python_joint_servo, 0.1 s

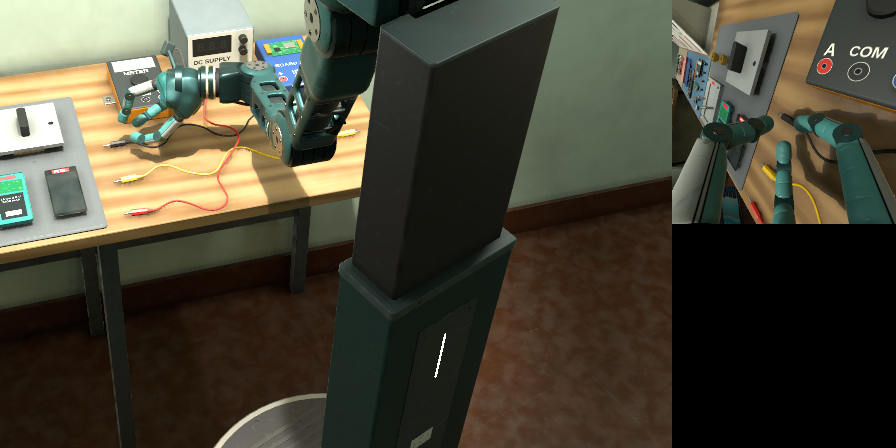R joints 20 18 62 92 -74 79, 574 44 50, 44 61 -66, -39 -53 -75, 28, tips 0 -22 152, 19 11 152, -19 11 153. Torso joints 691. Base. Camera -767 811 1311, 51 -50 -70, -64 -76 8
arm.servo_j([0.353, 0.307, 1.080, 1.604, -1.296, 1.383])
arm.gripper.move(0.028)
arm.move_thumb(0.000, -0.022, 0.152)
arm.move_index(0.019, 0.011, 0.152)
arm.move_middle(-0.019, 0.011, 0.153)
torso.move(0.691)
base.move(0.000, 0.000, 0.000)

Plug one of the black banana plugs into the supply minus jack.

arm.servo_j([0.352, 0.311, 1.066, 1.609, -1.297, 1.372])
arm.move_thumb(0.000, -0.023, 0.152)
arm.move_index(0.020, 0.011, 0.152)
